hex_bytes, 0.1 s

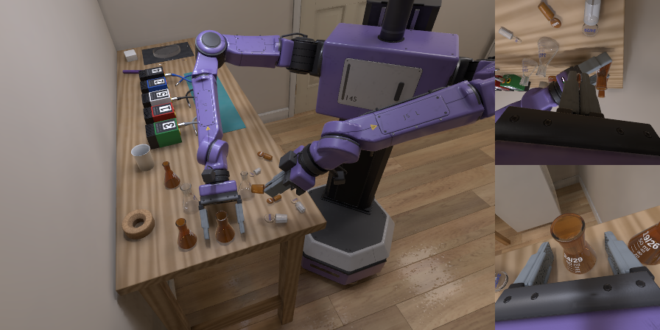R -94 622 411, 13 54 -83, -99 -1 -16, 78. L 29 528 465, -63 77 13, -20 0 -98, 6. Camera 647, -4 69 72, 100 6 0

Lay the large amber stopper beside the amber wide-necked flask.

83780777C8008008002BA800800800800800800FFF
